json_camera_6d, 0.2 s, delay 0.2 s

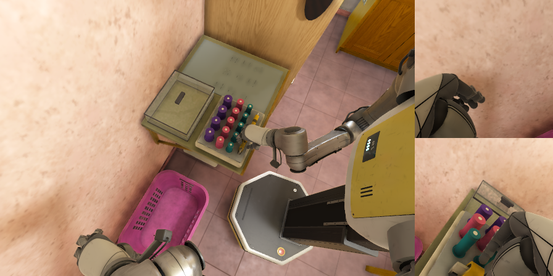R 149 25 901, -12 31 94, -83 -55 8, 12, tips 15 31 134, 17 69 135, 7 49 68, -11 47 61. L -198 246 509, -3 37 93, 94 34 -11, 104, tips 9 10 133, 25 -112 135, 6 -113 135, -11 -113 131. Base. Camera 950, 3 -37 -93
{"right": {"position": [0.149, 0.025, 0.901], "rotation": [-0.540, 0.776, -0.326, -0.834, -0.546, 0.081], "gripper": 0.012, "thumb": [0.015, 0.031, 0.134], "index": [0.017, 0.069, 0.135], "middle": [0.007, 0.049, 0.068], "ring": [-0.011, 0.047, 0.061]}, "left": {"position": [-0.198, 0.246, 0.509], "rotation": [0.353, -0.865, 0.357, 0.935, 0.338, -0.106], "gripper": 0.104, "thumb": [0.009, 0.010, 0.133], "index": [0.025, -0.112, 0.135], "middle": [0.006, -0.113, 0.135], "ring": [-0.011, -0.113, 0.131]}, "base": [0.000, 0.000, 0.000]}

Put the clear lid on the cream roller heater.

{"right": {"position": [0.150, 0.006, 0.857], "rotation": [-0.540, 0.776, -0.324, -0.834, -0.547, 0.081], "gripper": 0.017, "thumb": [0.015, 0.027, 0.134], "index": [0.016, 0.074, 0.135], "middle": [0.007, 0.047, 0.079], "ring": [-0.011, 0.044, 0.070]}, "left": {"position": [-0.198, 0.246, 0.509], "rotation": [0.353, -0.865, 0.358, 0.935, 0.339, -0.105], "gripper": 0.104, "thumb": [0.009, 0.010, 0.133], "index": [0.025, -0.112, 0.135], "middle": [0.006, -0.113, 0.135], "ring": [-0.011, -0.113, 0.131]}, "base": [0.000, 0.000, 0.000]}
